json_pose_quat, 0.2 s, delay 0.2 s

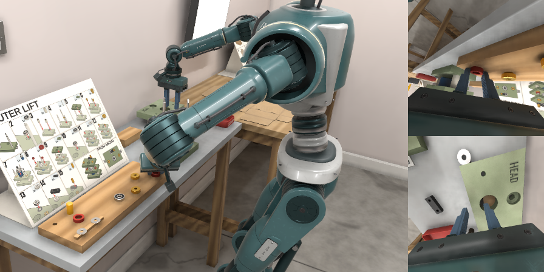R 512 -366 55, 0 0 -100, 98 -17 0, 35. L 394 87 17, 36 -61 -71, 86 50 0, 27. Base. Camera -30 1163 687, 23 -88 -43, -96 -28 7
{"right": {"position": [0.512, -0.366, 0.055], "rotation": [0.001, -0.766, -0.642, 0.001], "gripper": 0.035}, "left": {"position": [0.394, 0.087, 0.017], "rotation": [0.332, 0.460, 0.801, -0.191], "gripper": 0.027}, "base": [0.000, 0.000, 0.000]}

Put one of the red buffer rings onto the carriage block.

{"left": {"position": [0.394, 0.084, 0.034], "rotation": [0.332, 0.460, 0.802, -0.190], "gripper": 0.000}}
